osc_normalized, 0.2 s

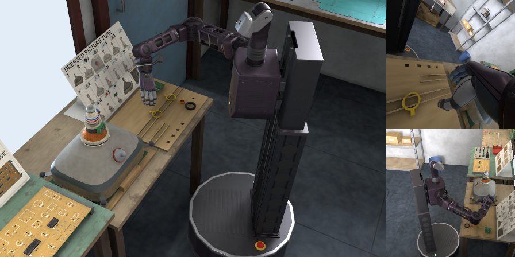R 439 -124 839, 2 4 -100, -33 94 3, 52, tips 13 7 104, 18 72 105, 4 72 106, -10 72 103, -23 73 91. Base. Camera 255 1304 2067, 0 -72 -70, -100 -3 3

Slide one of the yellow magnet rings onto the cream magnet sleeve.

[-0.070, -0.112, -0.220, -0.003, -0.002, 0.196, -0.31, 0.000, 0.000, 0.000, 0.000, 0.000, 0.000, 0.000, 0.000, 0.000, 0.000, 0.000, 0.000, 0.000, 0.000, 0.000, 0.000, 0.000, 0.000]
